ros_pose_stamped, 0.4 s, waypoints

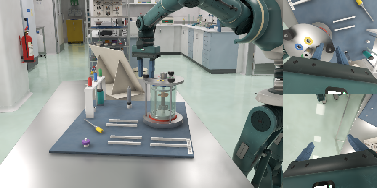R 407 -88 378, 0 0 -100, 0 100 0, 110. L 275 510 219, 0 0 -100, 88 48 0, 41. Base. Camera -744 1142 474, 83 -49 -27, -51 -86 0
right_pose: {position: {x: 0.4073, y: -0.0883, z: 0.3782}, orientation: {x: 0.001, y: 1.000, z: 0.000, w: 0.000}}
right_gripper: {position: 0.1100}
left_pose: {position: {x: 0.2749, y: 0.5095, z: 0.2194}, orientation: {x: 0.509, y: 0.860, z: -0.002, w: 0.000}}
left_gripper: {position: 0.0407}
base: {forward: 0.0000, left: 0.0000, turn_left: 0.000}

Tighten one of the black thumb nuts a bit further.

right_pose: {position: {x: 0.4071, y: -0.0883, z: 0.3780}, orientation: {x: 0.001, y: 1.000, z: 0.000, w: 0.000}}
left_pose: {position: {x: 0.2754, y: 0.5093, z: 0.2183}, orientation: {x: 0.511, y: 0.859, z: -0.001, w: 0.001}}
base: {forward: 0.0002, left: -0.0001, turn_left: 0.000}
